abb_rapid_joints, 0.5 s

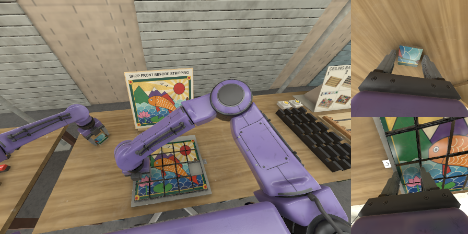R joints 112 -7 67 104 -53 -72 -58, 304 113 39, -1 0 -100, -1 -100 0, 55. L joints 108 56 53 88 -55 -81 -82, 544 362 22, 1 0 -100, 75 -66 1, 69. Torso joints 741. Base. Camera 128 -11 605, 66 -10 -75, -15 -99 0
T_ROB_R: MoveAbsJ [111.7,-6.7,67.0,104.0,-52.7,-71.8,-57.6], vmax, fine, tool0;
T_ROB_R: g_MoveTo 55.2;
T_ROB_L: MoveAbsJ [107.7,56.4,53.4,87.7,-55.4,-81.3,-81.8], vmax, fine, tool0;
T_ROB_L: g_MoveTo 69.4;
Set_torso [741.3];
Set_base [0.0,0.0,0.0];

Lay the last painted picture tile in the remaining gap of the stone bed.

T_ROB_R: MoveAbsJ [112.2,-6.4,67.6,104.2,-51.9,-72.3,-57.7], vmax, fine, tool0;
T_ROB_R: g_MoveTo 70.2;
T_ROB_L: MoveAbsJ [108.5,57.0,54.2,88.1,-54.8,-83.2,-80.6], vmax, fine, tool0;
T_ROB_L: g_MoveTo 46.2;
Set_base [-0.1,0.0,0.0];
